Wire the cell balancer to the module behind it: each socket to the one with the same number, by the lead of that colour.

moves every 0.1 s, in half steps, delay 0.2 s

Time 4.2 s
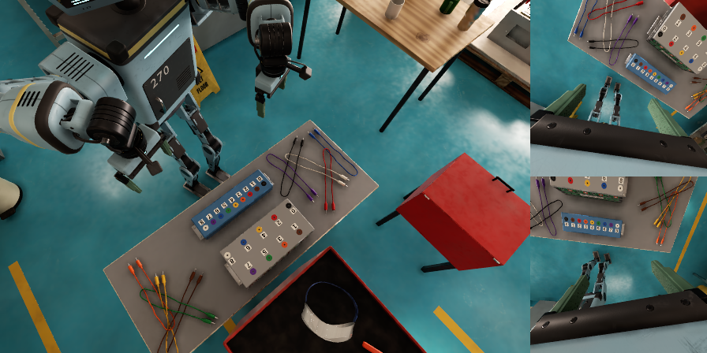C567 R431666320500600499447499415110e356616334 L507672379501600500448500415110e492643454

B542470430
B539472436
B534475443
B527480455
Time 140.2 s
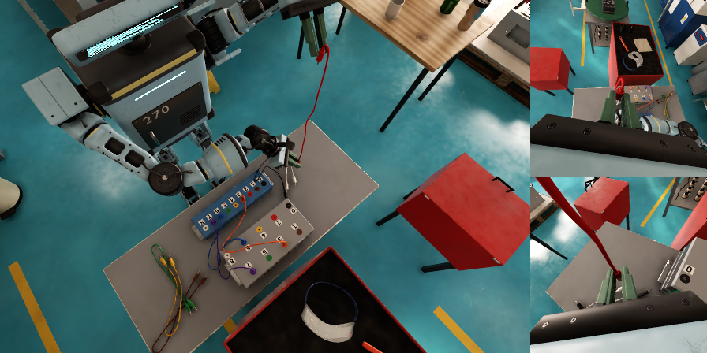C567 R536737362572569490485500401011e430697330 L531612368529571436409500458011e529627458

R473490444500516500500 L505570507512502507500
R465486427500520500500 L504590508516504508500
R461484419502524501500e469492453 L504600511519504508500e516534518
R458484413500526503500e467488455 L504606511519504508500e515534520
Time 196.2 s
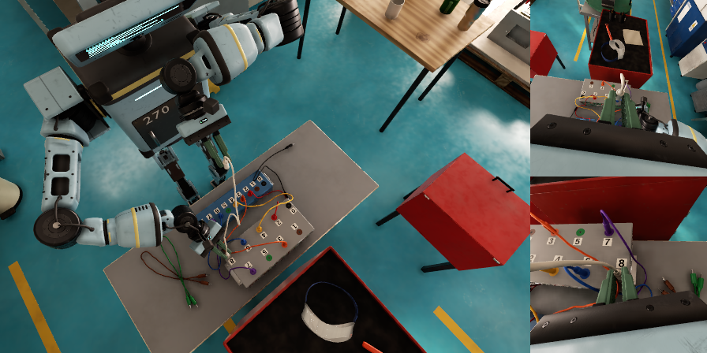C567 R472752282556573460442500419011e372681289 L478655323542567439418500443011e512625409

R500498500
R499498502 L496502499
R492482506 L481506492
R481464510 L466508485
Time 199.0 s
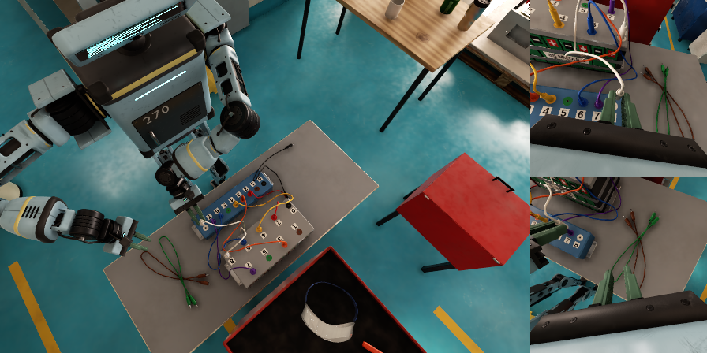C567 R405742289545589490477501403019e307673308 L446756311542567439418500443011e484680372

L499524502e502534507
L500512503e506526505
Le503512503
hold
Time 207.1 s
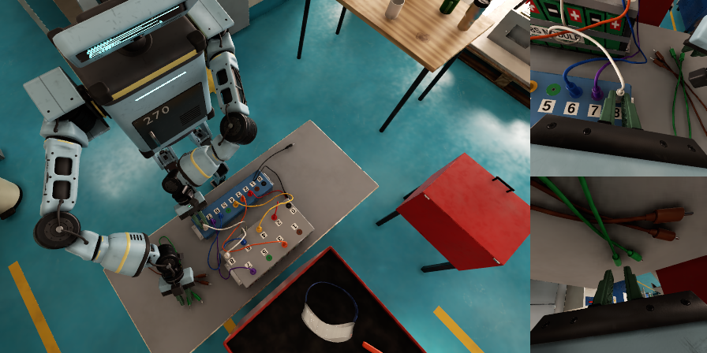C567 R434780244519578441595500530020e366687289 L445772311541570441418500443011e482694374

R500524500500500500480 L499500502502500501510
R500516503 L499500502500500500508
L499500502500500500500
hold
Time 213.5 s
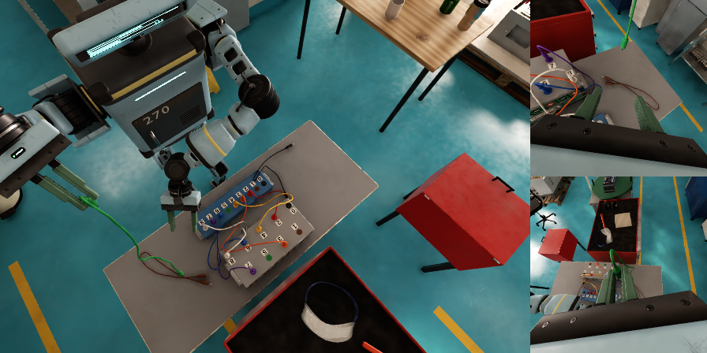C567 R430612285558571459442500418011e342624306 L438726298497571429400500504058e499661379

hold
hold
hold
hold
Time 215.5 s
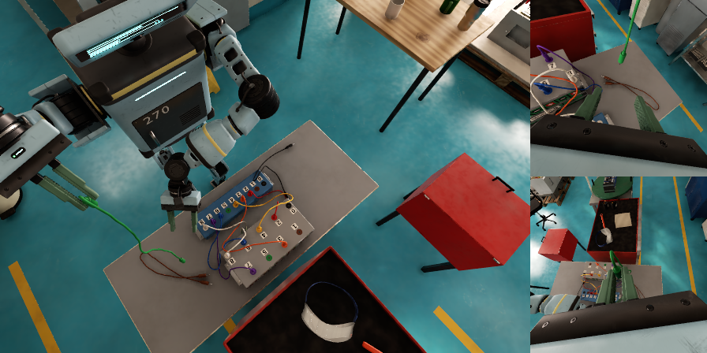C567 R430612285558571459442500418011e342624306 L438726298497571429400500504058e499661379

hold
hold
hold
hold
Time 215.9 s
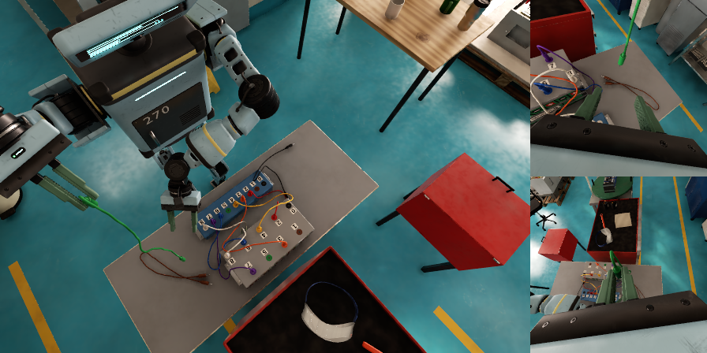C567 R430612285558571459442500418011e342624306 L438726298497571429400500504058e499661379

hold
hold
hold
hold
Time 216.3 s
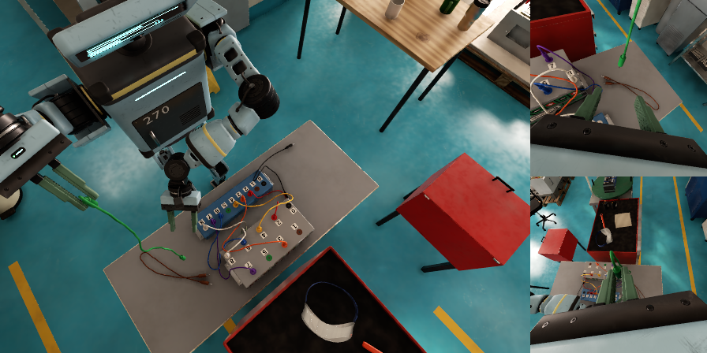C567 R430612285558571459442500418011e342624306 L438726298497571429400500504058e499661379

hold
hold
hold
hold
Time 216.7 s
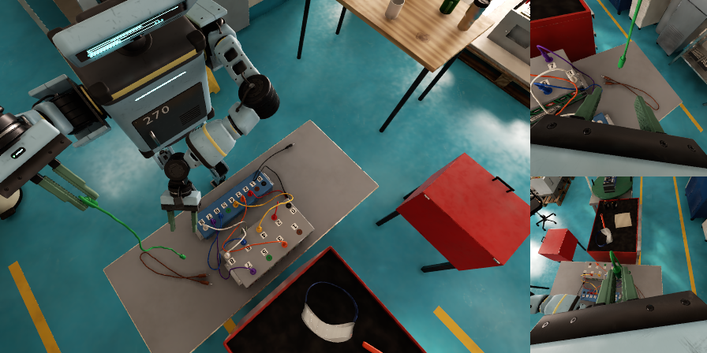C567 R430612285558571459442500418011e342624306 L438726298497571429400500504058e499661379

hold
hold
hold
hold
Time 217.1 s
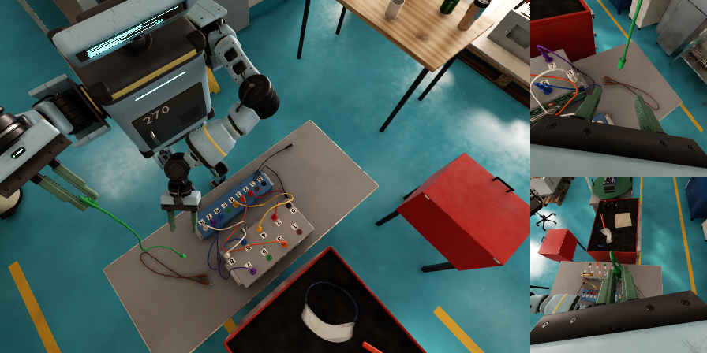C567 R430612285558571459442500418011e342624306 L438726298497571429400500504058e499661379

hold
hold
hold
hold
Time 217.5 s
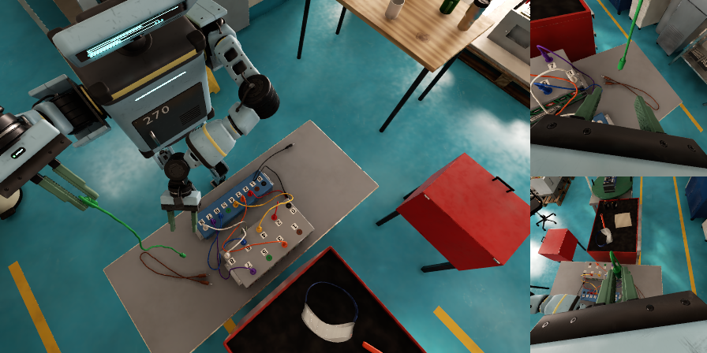C567 R430612285558571459442500418011e342624306 L438726298497571429400500504058e499661379

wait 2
L501504483500500500497
L501510464497500500489
L501514449
L503514440497502500488
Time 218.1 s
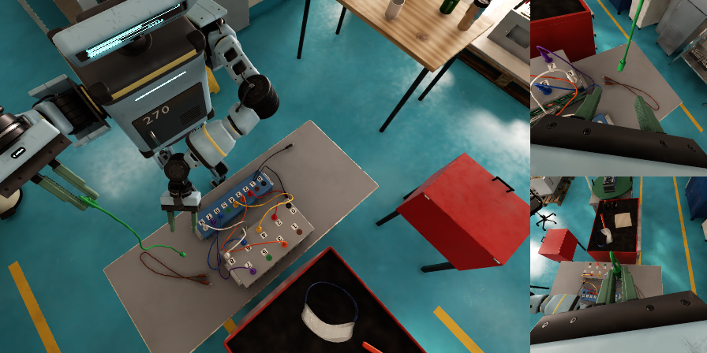C567 R430612285558571459442500418011e342624307 L438726297497571429400500504058e498661378

L503510443497500500500
L501508452497500500500
L499502460
R500498500 L500500469
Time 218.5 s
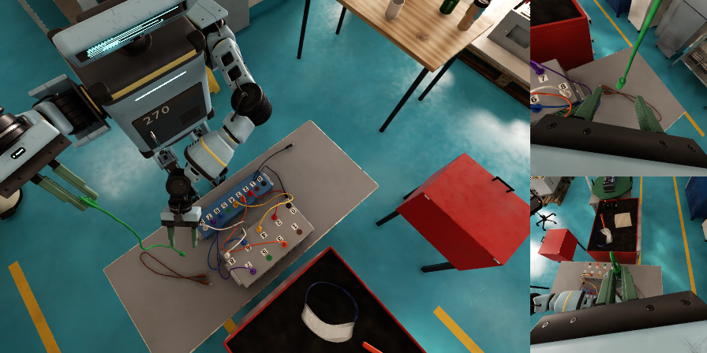C567 R430612285557571459442500418011e342624306 L438729285497569428400500504053e493666375

L498500483
hold
hold
L500498500500500500460
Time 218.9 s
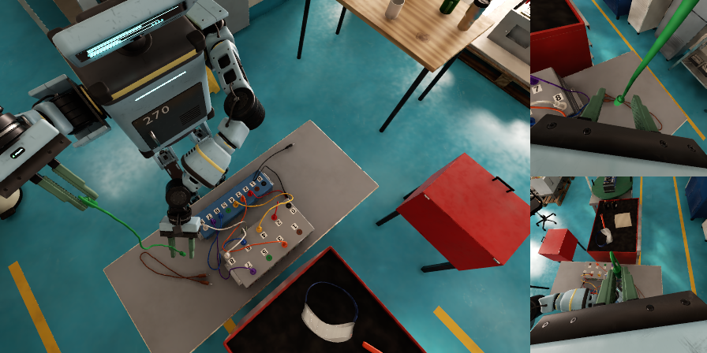C567 R430611285558571459442500418011e342624307 L438730278497569428400500504046e488668373

L500498500500500500460
L500500500500500500463
L500500500
hold
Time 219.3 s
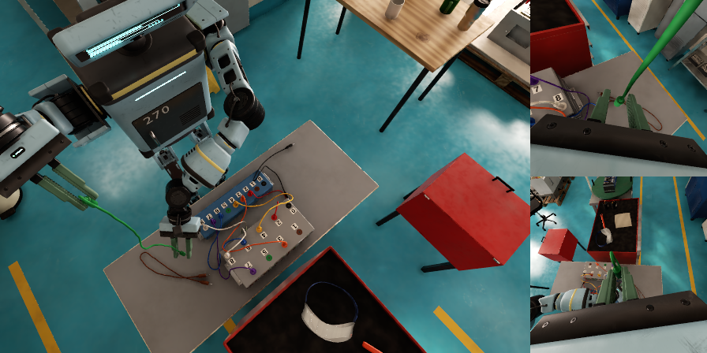C567 R430611285558571459442500418011e342624307 L438730278497569427400500504029e488668373

hold
R501504498 L503500500
R505518494502498501500 L520500501500496500500
R510538488503496505500 L544500500500490500500
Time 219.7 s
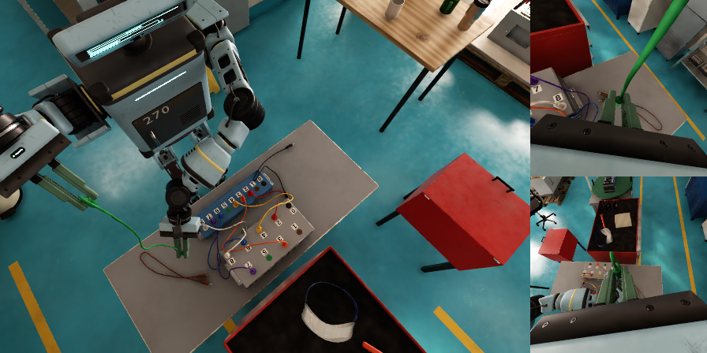C567 R430611285558571459442500418011e342624307 L438730278497569427400500504012e488668373

R515562479507494511500 L571498499500484500500
R520580472510492513500 L591498500501478498500
R523588469510490513500e508526481 L601498500503476500500
R524592468509490515500 L605498501502476501500
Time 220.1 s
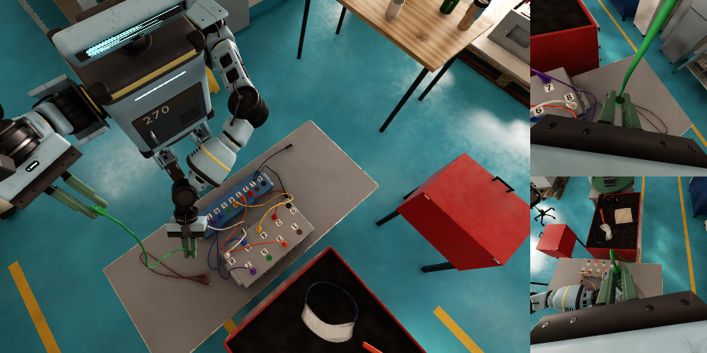C567 R432619282556574462444500417011e342627304 L447729278502569427400500498012e492667375

R521594468509490515500 L605496501500476500500
R524596468510490516500 L605500501501476498500
R522592467509490515500 L605498501503476500500
R522592467507490516500e527524483 L605498501502476501500
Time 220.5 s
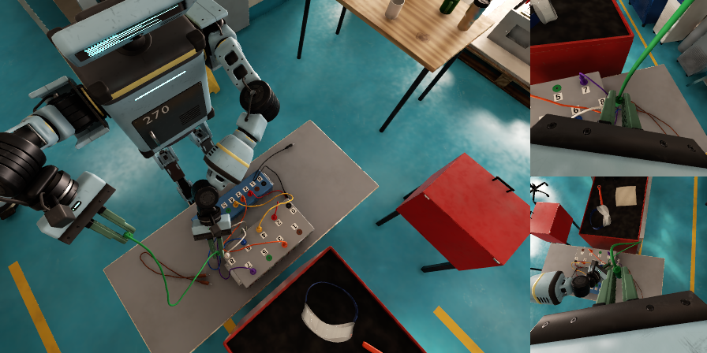C567 R437639275550582472451500413011e345634299 L469729278515569430402500480012e500666379

R522592467507490516500e530520486 L604498503500476500500
R521594468507490516500 L601500503500476500500
R523592469507490516500 L588514503500478500500
R522592467507490516500 L568536502502484501500
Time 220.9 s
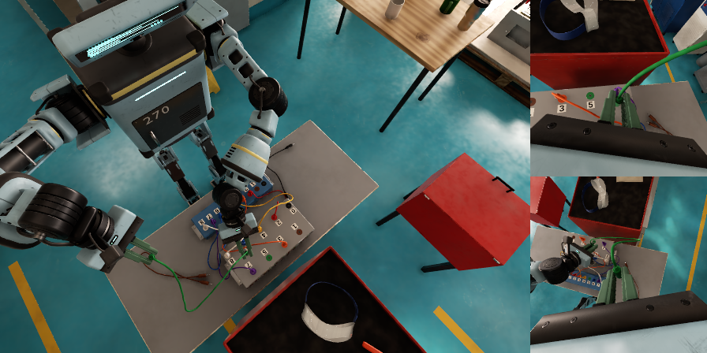C567 R442660268541589481458500409011e351640295 L492728278527570434407500462011e506667382

R521590468506490515500 L541552500500490500500
R519578471504492514500e542520493 L516558500
R512558479503494513500 L500556500
R509536486502496507500 L497544500
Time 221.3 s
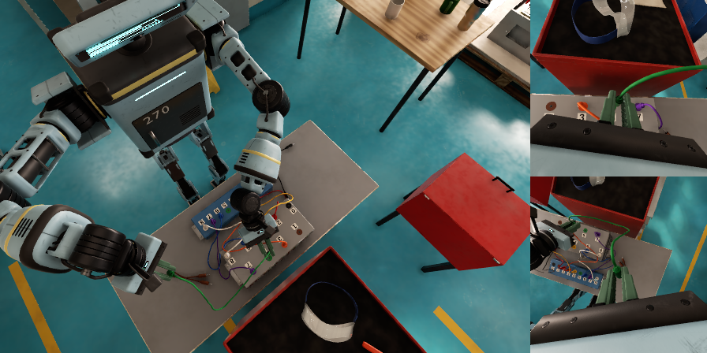C567 R446678262532594488464501407011e360647292 L507733278534571438413500451011e508672383

R504524493502498504500 L497530503
R501510496
L500500500
L500500500
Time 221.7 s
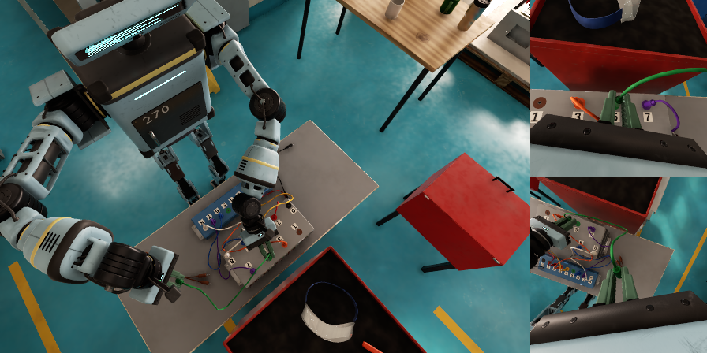C567 R449690257525597492468500405011e366649291 L508745278535570438413500451011e506678382

hold
hold
hold
hold
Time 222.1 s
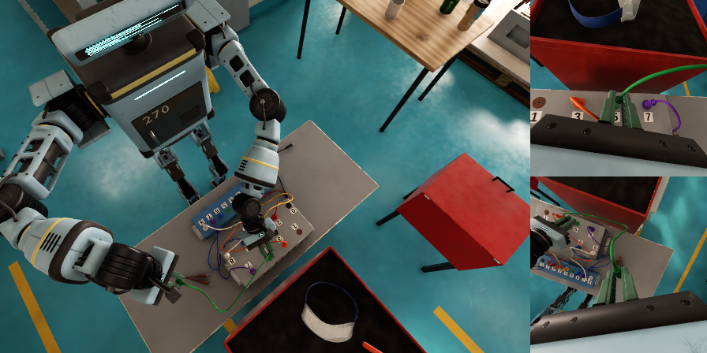C567 R449690257525597492468500405011e366649291 L508745278535570438413500451011e505678382

R500498500
hold
R500498500
hold
hold
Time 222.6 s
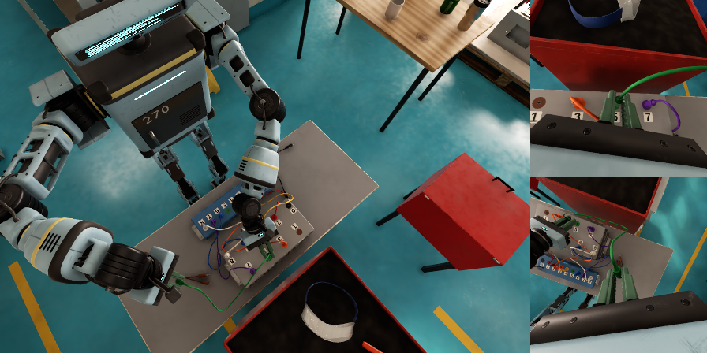C567 R449690257525597492468500405011e366649291 L508745278535570438413500451011e505678382

R501492514498504496500 L501510498
R503482528496510492500 L504520495
R501470543494516485500 L503522497
R501460555492520481500 L500518500
R502454564489524478500 L499518502
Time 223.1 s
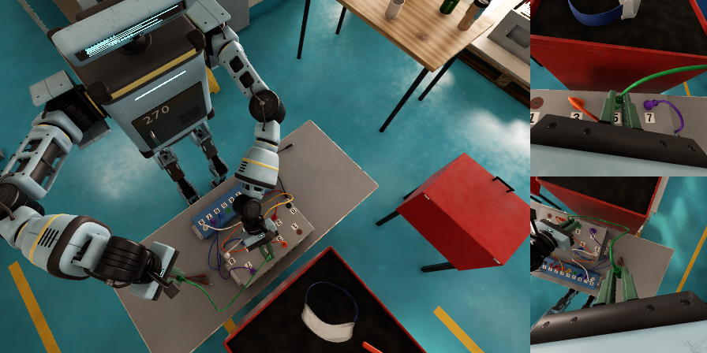C567 R449688260527596489464500407011e363649292 L508747278535570438413500451011e505680382

R504452568488526477500 L499524502
R502452569488526477500e469470513 L499530502
R502452569487526479500 L499530502
R501452568485526480500 L499528502
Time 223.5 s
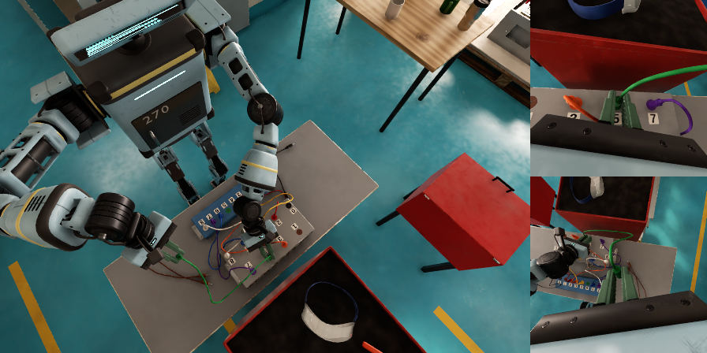C567 R450678273539589476449499414011e354645293 L508751278535570438413500451011e503682382

R501448565485526480500
R501452558484526482500 L500516503
R502458551484522484500 L500510503
R503466541489516488500
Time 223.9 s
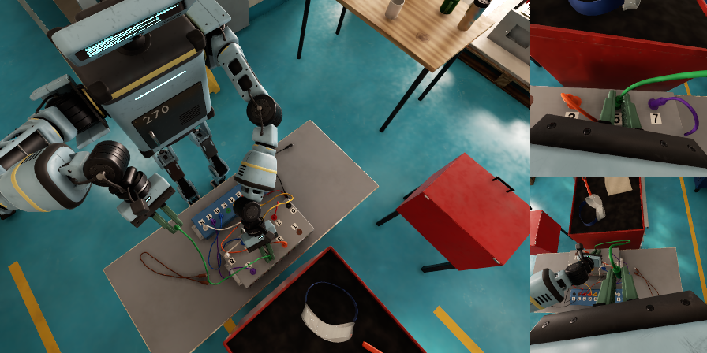C567 R450667289546579458433500426011e351637296 L508752278536569437413500451011e503684381

R500476528494512492500
R499486514495506496500
R502496504498502499500
R501498498
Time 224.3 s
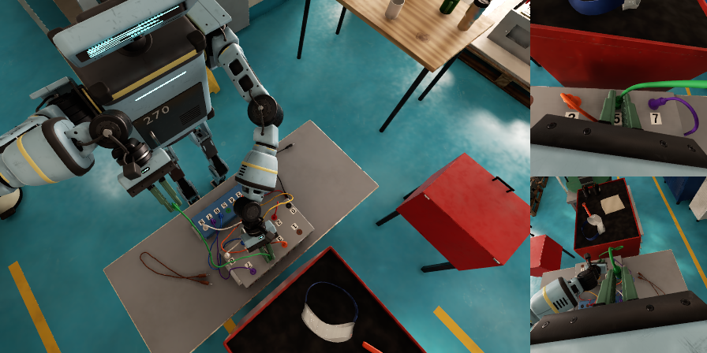C567 R450660298546570446424500436011e354631299 L508752278535570437413500451011e504683381

hold
hold
hold
hold
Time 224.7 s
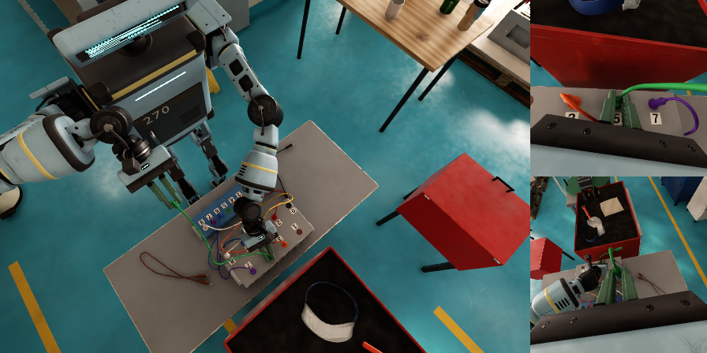C567 R450660299546570445423500436011e354630300 L508752278535570437413500451011e504683381

L499504502
L499500502503498500510
L499498502503498500508
L500498500502500501500
hold
R503504503 L500500503
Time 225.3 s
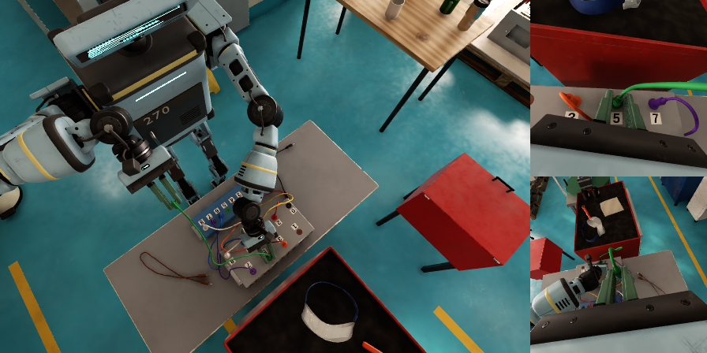C567 R450660299546570445423500436011e354630300 L508752278536570438413501450021e504683381

R510508513 L497482510
R518512528e523486506 L491462521
R523514535e532484508 L485446534500502500500
R525514536e536484509 L482440547502506501500
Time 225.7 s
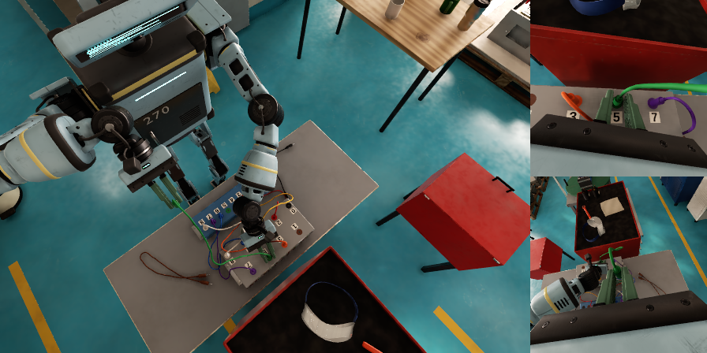C567 R451660300546570445423500436011e356630300 L508750279535570438413500451019e505681382

R525516536500500500500 L485450568505514504500
R525516536 L487460588507522504500
R527518540 L490468598507526504500e564446576
R530528545 L489480602507526504500e557454578
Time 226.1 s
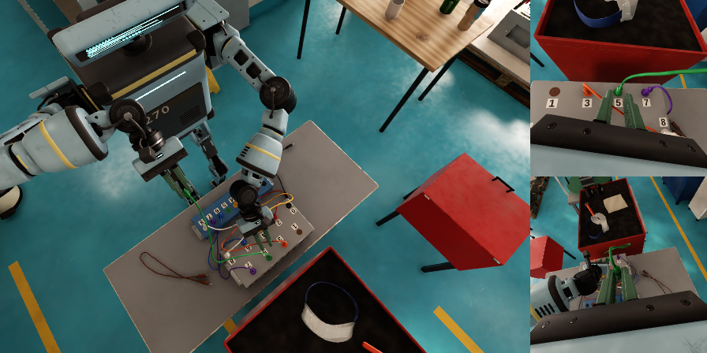C567 R456663308546570445423500436011e363627302 L504739289531571438411500455019e515670389

R531544544 L487492604507524504500
R531568541 L488502606510526503500
R527590533 L489502605509526502500
R521610525e563536495 L489504605509526502500
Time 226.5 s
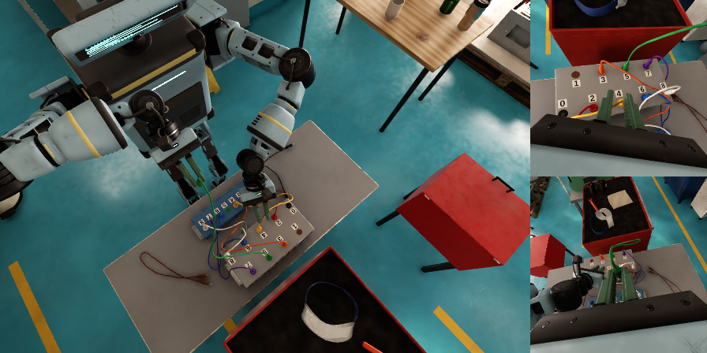C567 R461668316546569445423500436011e374625304 L502733308520574436404500470019e528660406

R514624517e562546494 L488508606509526502500
R513628513e563556492 L488508606510526500500
R513630513e563566492 L489516605510526500500e524502587
R510630513e563574495 L490526603510526500500e523522592
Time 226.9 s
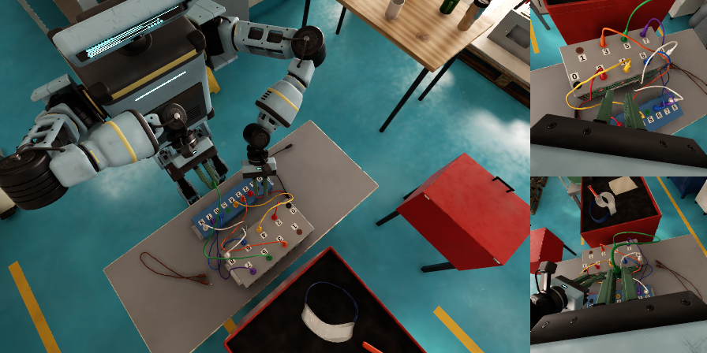C567 R467689322546570445423500436011e388632303 L500733331507578438401500489019e537657424

R508622512e555574499 L493526593507522501500e518534588
R501622511e550580499 L492530582507520501500e513534575
R497616510e542578503 L494522557506514499500e507528555
R494612508e535578505 L496514536503510500500e502524538
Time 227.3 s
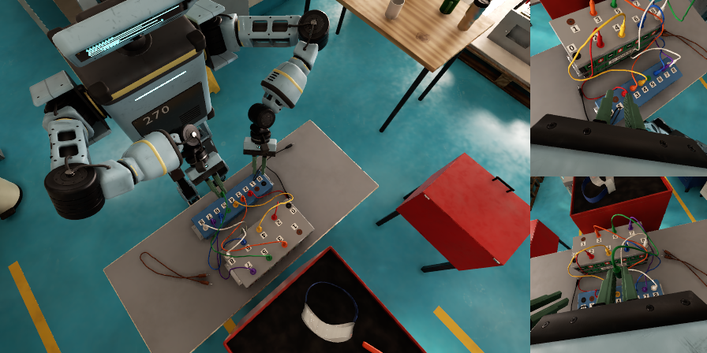C567 R469720326545570445423500437011e401648302 L497738356494582444400500510019e541660444

R495604506500498500500e528574507 L498508519e501516521
R495596506e522570508 L498506509e499508507
R497582503e516560508 L499502502501500498500
R499572502 L500502500
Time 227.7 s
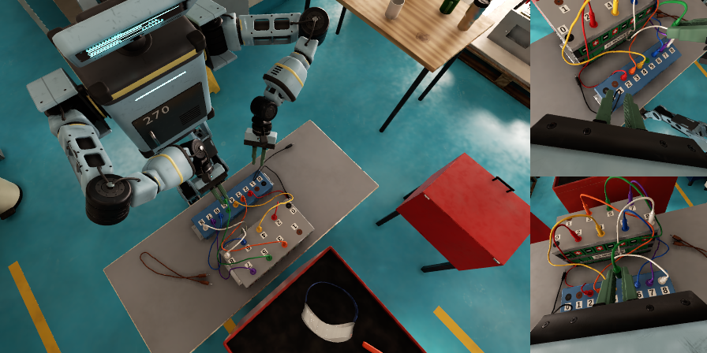C567 R468745328546570445423500436011e409665303 L496741365490584446402500518019e542665453

R499560502e499558502
R500544500e488556498
R500526500e490536497
R500512500
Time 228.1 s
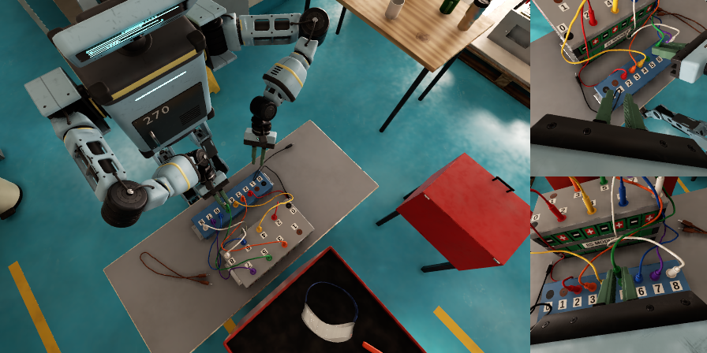C567 R468761328546570445423500436011e411678304 L496741365491584446402500518019e542665453

hold
hold
hold
R499500502495500496500
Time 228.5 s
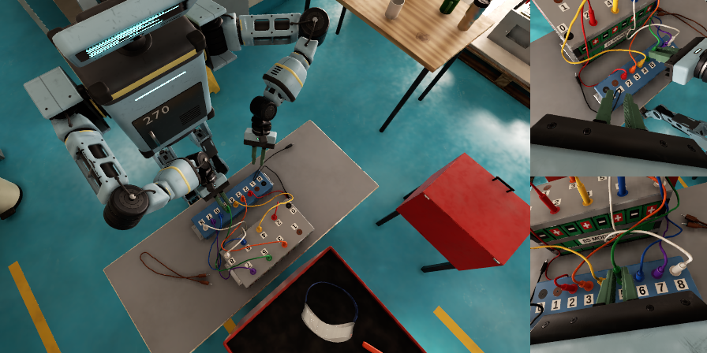C567 R468765328546570445423500436011e410683304 L496741365491584446402500518019e542665453

R499502504491500492500
R498502506492498491500
R499500504495498493500e496520502
R499500502495500496500e491524498
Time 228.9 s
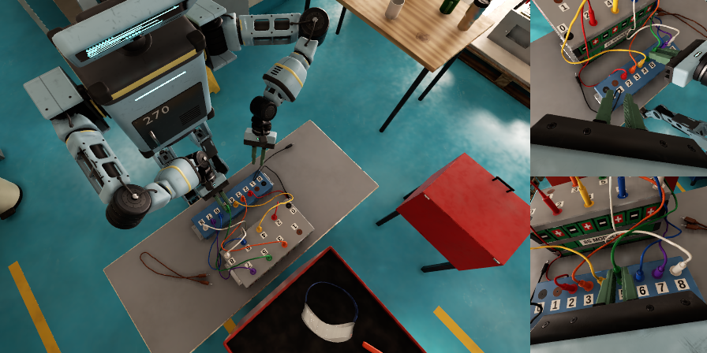C567 R468765329548566442423500436011e411684305 L496741365491584446402500518019e542665453

Re491522498
R500502500498500499500
hold
hold
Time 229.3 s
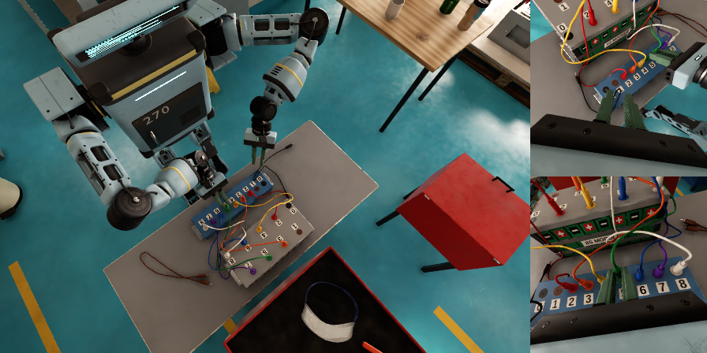C567 R468765329550563440423500436011e410688305 L496741365491584447402500518019e542666453

L500500500
hold
R500510500 L503502503502492501500
R500520500 L506504505504482501500
R499522502499502502500 L511508509508472499500
R500516500 L514508511510462498503
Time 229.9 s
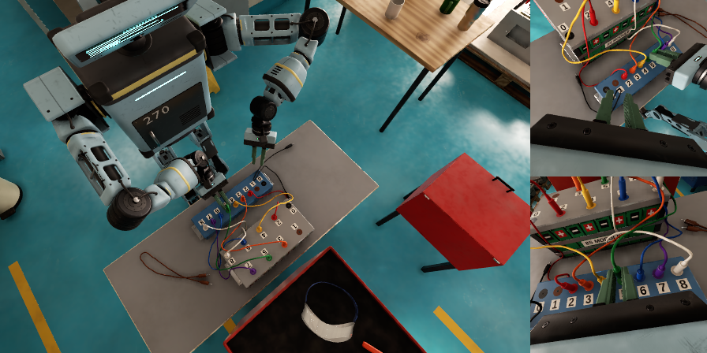C567 R468765329550563440423500436011e409689305 L496741365491584447401500517019e542666453

R500518500500500500500 L516510516513454500500
R500524500e490524502 L516512518513448503504
R502528501e487532503 L516514518513444503500
R502528501e487532503 L516514518513444503500
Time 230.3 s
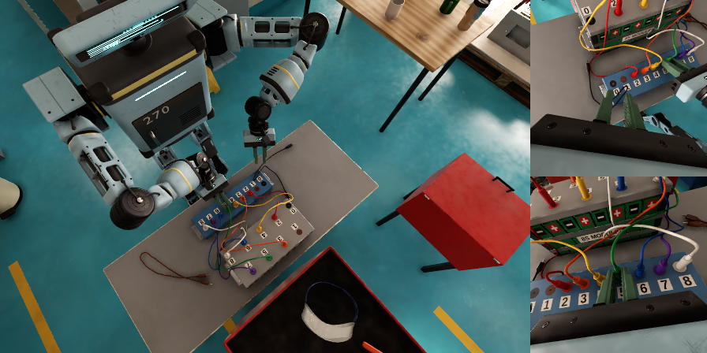C567 R467770329549562439423500437011e410693306 L499743368506588453401500488019e543668450

R502526501 L516516518513444506500
L516512518512444507503
R500516503 L518512520511444509500
R502512501 L516512518510446510500e499504486
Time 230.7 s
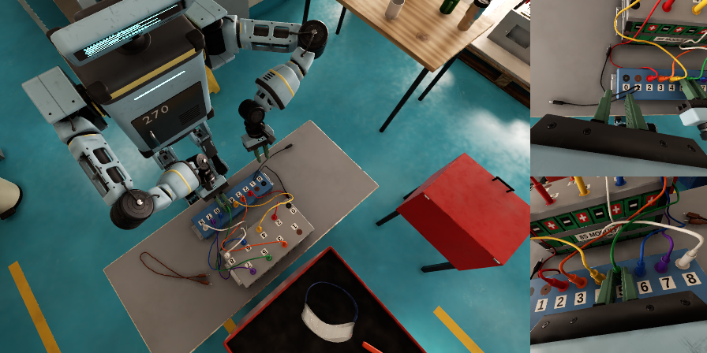C567 R467772329550560438422500437012e408698306 L502746372520592467414500448023e542670443

R502510501 L513512519510446510500
L513510519508444512500
L512510517507444514500
L510512519505444512504
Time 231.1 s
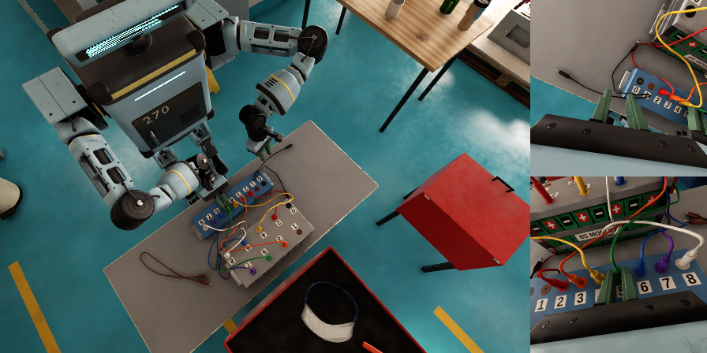C567 R467772329550561438422499437011e408698306 L505749376523596484443500418026e542672440

L509512518503444513500
L510512516501446514503
L510512516501446514500e502506523
L510512516499444514500e501504524
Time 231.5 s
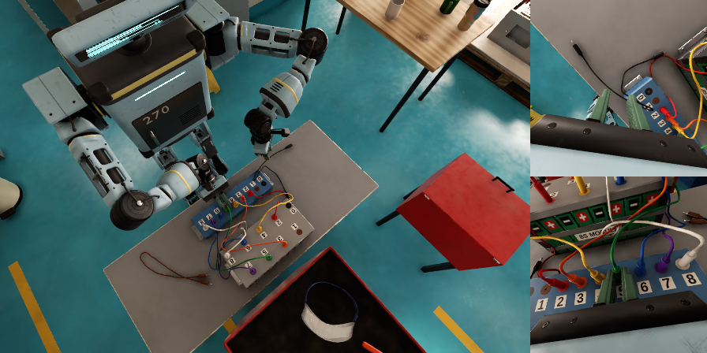C567 R467772329550561438422500437011e408697306 L507752380518598497482500402030e542675441

L509512515499444514500
L509512515497446513503
L510512513494446513500
L508512512493444512500
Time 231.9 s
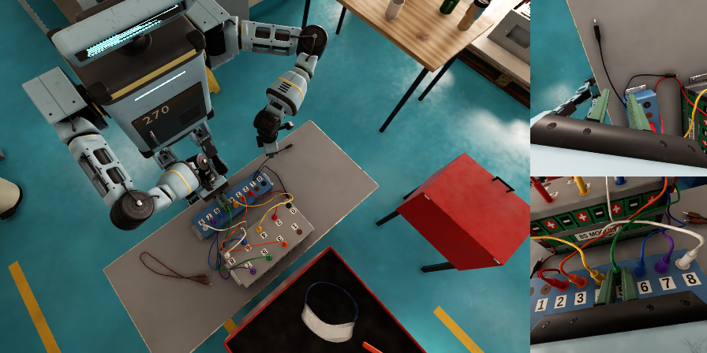C567 R467772329550561439422500437011e408697306 L509754383508600502519500402032e542676447

L508512512493444512500
L510510510491446511503
L512512510490446510500
L512512510488446508500
